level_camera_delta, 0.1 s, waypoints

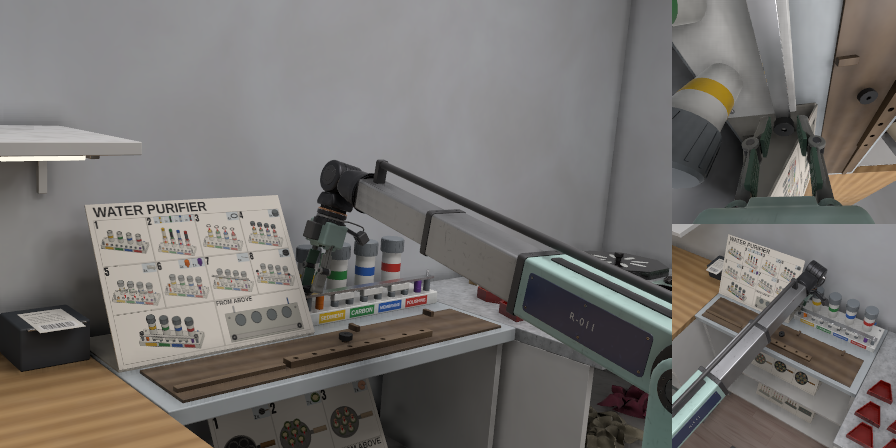R -27 407 1592, -22 96 -15, 57 0 -82, 33. Base. Camera 495, 1 17 99, 100 -6 0

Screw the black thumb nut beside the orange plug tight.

R495500503500408500500 B499500500
